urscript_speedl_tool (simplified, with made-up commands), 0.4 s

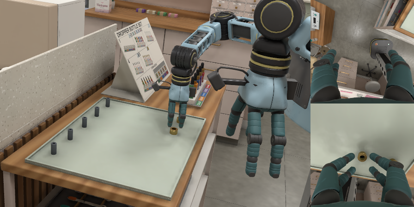R 126 543 1210, 1 100 1, 3 -1 100, 32, tips 19 -24 131, 19 24 131, -19 24 131, -19 -24 131. L 192 297 581, 0 100 0, -6 0 100, 112, tips 19 66 131, 19 -66 131, -19 -66 131, -19 66 131. Base. Camera 1459, 4 38 93, 99 -10 0

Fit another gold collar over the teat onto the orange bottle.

right: speedl(in_tool([0.002, 0.002, 0.001, 0.00, 0.00, 0.00]), a=5)
right: rq_move(183)
right: set_thumb([0.000, 0.000, 0.000])
right: set_index([0.000, 0.000, 0.000])
right: set_middle([0.000, 0.000, 0.000])
right: set_ring([0.000, 0.000, 0.000])
left: speedl(in_tool([0.000, 0.000, 0.000, 0.00, 0.00, 0.00]), a=5)
left: rq_move(0)
left: set_thumb([0.000, 0.000, 0.000])
left: set_index([0.000, 0.000, 0.000])
left: set_middle([0.000, 0.000, 0.000])
left: set_ring([0.000, 0.000, 0.000])
set_base([0.000, 0.000, 0.000])
